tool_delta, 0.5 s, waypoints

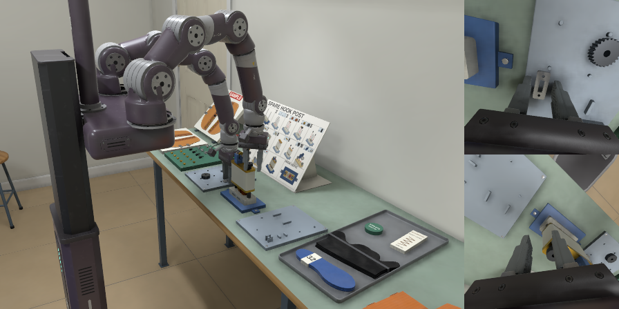R 74 574 1365, -1 100 0, -97 -1 22, 36. L -8 718 1588, 0 100 0, -49 0 87, 36. Base. Camera 742, 0 36 93, 100 -1 0

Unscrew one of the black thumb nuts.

R475477500501500501499 L500499501500500500501 B500500500
